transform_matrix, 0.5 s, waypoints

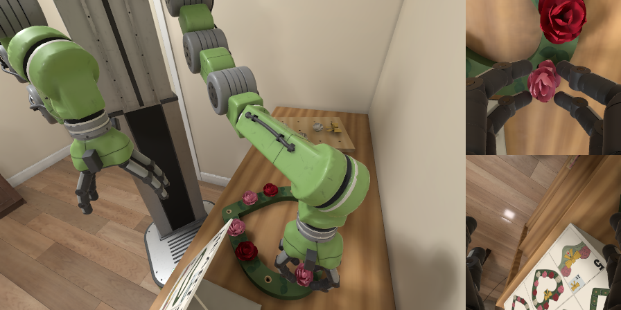R 387 -107 208, 0 0 -100, 31 95 0, 126, tips 18 -74 147, 18 74 147, -18 74 147, -18 -74 147. L 641 151 61, -1 0 -100, 77 64 -1, 22, tips 18 19 146, 18 -19 145, -18 -19 146, -18 20 145. Base. Camera 773 -41 512, -73 34 -58, 48 87 -8
right matrix: -0.951 0.310 0.001 0.387 0.310 0.951 0.003 -0.107 0.000 0.003 -1.000 0.208; gripper: 0.126; thumb: 0.018 -0.074 0.147; index: 0.018 0.074 0.147; middle: -0.018 0.074 0.147; ring: -0.018 -0.074 0.147
left matrix: -0.638 0.770 -0.007 0.641 0.770 0.638 -0.001 0.151 0.004 -0.007 -1.000 0.061; gripper: 0.022; thumb: 0.018 0.019 0.146; index: 0.018 -0.019 0.145; middle: -0.018 -0.019 0.146; ring: -0.018 0.020 0.145
base: 0.000 0.000 0.000

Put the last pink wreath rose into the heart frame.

right matrix: -0.951 0.310 0.001 0.387 0.310 0.951 0.002 -0.107 -0.001 0.002 -1.000 0.209
left matrix: -0.639 0.769 -0.003 0.641 0.769 0.639 -0.001 0.150 0.001 -0.003 -1.000 0.048; gripper: 0.006; thumb: 0.019 0.016 0.145; index: 0.018 -0.014 0.145; middle: -0.018 -0.014 0.144; ring: -0.018 0.014 0.144
